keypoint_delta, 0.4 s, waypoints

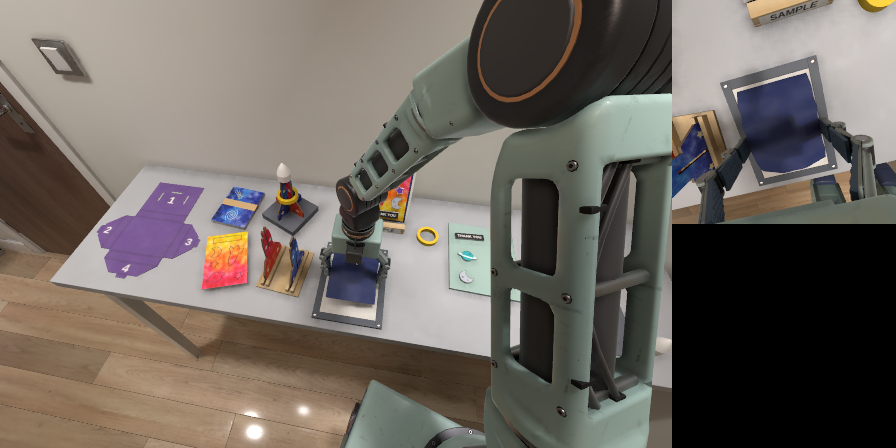R 42 650 357, 0 100 0, 99 0 -17, 112. Base. Camera 694, 0 79 61, 100 0 0

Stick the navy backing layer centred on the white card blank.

R497522489500500499500500499
